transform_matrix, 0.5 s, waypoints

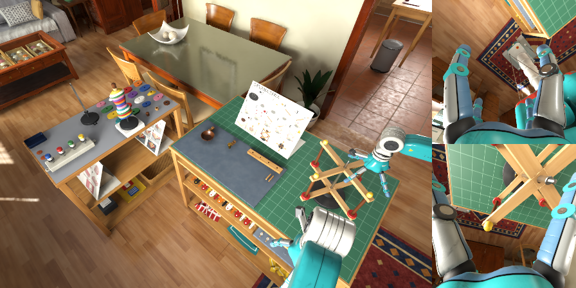R 374 -556 298, -3 4 -100, -50 -87 -1, 126, tips 0 -104 101, 103 0 101, 0 102 103, -103 0 101. L 419 -13 492, 1 0 -100, 0 -100 0, 126, tips 0 73 123, 73 0 123, 0 -73 123, -73 0 123. Base. Camera 450 234 1133, 45 -47 -76, -74 -67 -2
right matrix: 0.868 -0.496 -0.035 0.374 -0.494 -0.868 0.036 -0.556 -0.048 -0.014 -0.999 0.298; gripper: 0.126; thumb: 0.000 -0.104 0.101; index: 0.103 0.000 0.101; middle: 0.000 0.102 0.103; ring: -0.103 0.000 0.101
left matrix: 1.000 -0.005 0.006 0.419 -0.005 -1.000 0.000 -0.013 0.006 0.000 -1.000 0.492; gripper: 0.126; thumb: 0.000 0.073 0.123; index: 0.073 0.000 0.123; middle: 0.000 -0.073 0.123; ring: -0.073 0.000 0.123
base: 0.000 0.000 0.000

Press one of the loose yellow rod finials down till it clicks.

right matrix: 0.864 -0.496 -0.082 0.413 -0.494 -0.868 0.049 -0.578 -0.096 -0.002 -0.995 0.262; thumb: 0.000 -0.105 0.098; index: 0.105 0.000 0.100; middle: 0.000 0.105 0.098; ring: -0.105 0.000 0.100
